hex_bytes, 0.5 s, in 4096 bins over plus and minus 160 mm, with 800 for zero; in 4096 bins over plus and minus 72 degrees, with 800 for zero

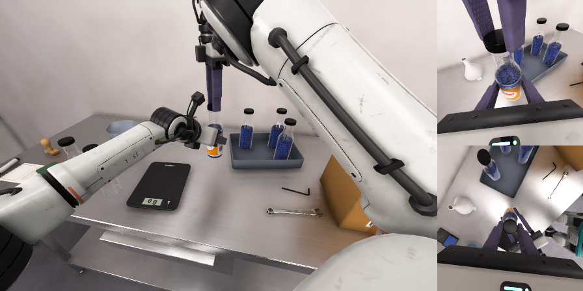R -14 201 507, 0 100 0, 32 0 -95, 40. L -12 330 511, 37 60 71, 89 0 -46, 57. Camera 489, 0 58 82, 100 0 0

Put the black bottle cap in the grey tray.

7FF7FC7F37FE803166C36800800800800800800A0E
